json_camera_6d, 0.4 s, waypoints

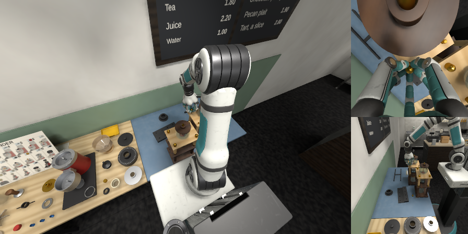R 116 -55 849, 20 63 75, -89 43 -12, 15, tips 0 -16 146, 16 -5 146, 10 13 146, -9 13 146, -14 -5 146. Base. Head -25 52. Camera 972, 0 -62 -79
{"arm": {"position": [0.116, -0.055, 0.849], "rotation": [0.398, 0.644, -0.653, -0.895, 0.430, -0.120], "gripper": 0.015, "thumb": [0.000, -0.016, 0.146], "index": [0.016, -0.005, 0.146], "middle": [0.010, 0.013, 0.146], "ring": [-0.009, 0.013, 0.146], "little": [-0.014, -0.005, 0.146]}, "base": [0.000, 0.000, 0.000], "head": [-0.436, 0.907]}

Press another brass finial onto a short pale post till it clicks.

{"arm": {"position": [0.114, -0.048, 0.858], "rotation": [0.398, 0.646, -0.651, -0.895, 0.428, -0.123], "gripper": 0.001, "thumb": [0.000, -0.004, 0.139], "index": [0.001, -0.002, 0.137], "middle": [0.000, -0.001, 0.136], "ring": [0.001, -0.001, 0.137], "little": [0.001, 0.000, 0.136]}, "base": [0.000, -0.001, 0.000], "head": [-0.436, 0.907]}
